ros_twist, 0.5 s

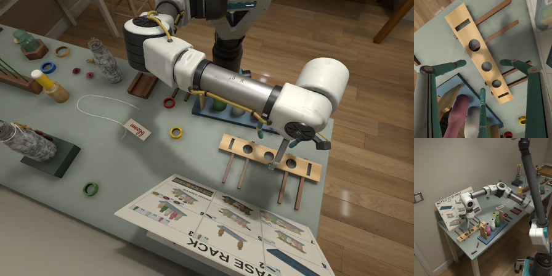R 660 49 63, 0 0 -100, 10 -100 0, 93, tips 0 -53 199, 46 26 200, -46 26 200. Base. Camera 877 -156 656, -41 1 -91, 7 100 -2

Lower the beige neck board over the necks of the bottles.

twist: {linear: {x: -0.001, y: -0.003, z: -0.063}, angular: {x: 0.00, y: 0.00, z: 0.00}}
gripper: {position: 0.094}
thumb: {thumb_x: 0.000, thumb_y: 0.000, thumb_z: 0.000}
index: {index_x: 0.000, index_y: 0.000, index_z: 0.000}
middle: {middle_x: 0.000, middle_y: 0.000, middle_z: 0.000}
cmd_vel: {linear: {x: 0.000, y: 0.000}, angular: {z: 0.000}}
